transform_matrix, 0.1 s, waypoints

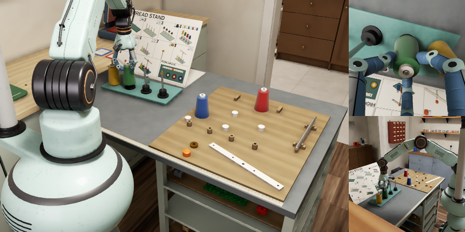R 538 310 116, 1 0 -100, 20 98 0, 35, tips 0 -26 146, 21 12 146, -23 14 146. Base. Camera -457 -629 707, 69 49 -53, 57 -82 -2
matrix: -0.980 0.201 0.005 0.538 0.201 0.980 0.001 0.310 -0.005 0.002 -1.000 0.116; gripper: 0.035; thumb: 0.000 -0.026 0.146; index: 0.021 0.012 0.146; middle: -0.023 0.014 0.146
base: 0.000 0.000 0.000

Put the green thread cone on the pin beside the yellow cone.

matrix: -0.980 0.201 0.006 0.537 0.201 0.980 0.001 0.310 -0.006 0.002 -1.000 0.114; gripper: 0.022; thumb: 0.000 -0.011 0.141; index: 0.002 0.000 0.136; middle: -0.004 0.002 0.138
